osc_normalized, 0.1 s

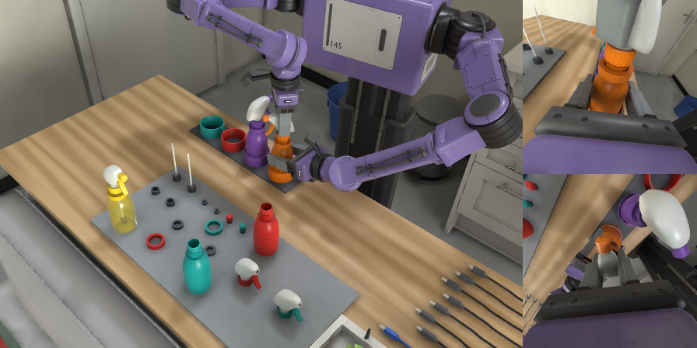R 376 -70 165, 0 0 -100, -77 -64 1, 29. L 376 -73 77, -18 -95 -26, -98 19 0, 57. Base. Camera 1284 444 945, -63 -40 -67, -54 84 0

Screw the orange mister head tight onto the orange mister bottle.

[-0.001, 0.001, -0.002, -0.002, 0.001, -0.288, 0.60, 0.000, 0.000, 0.000, 0.000, 0.000, 0.000, -0.16, 0.000, 0.000, 0.000]
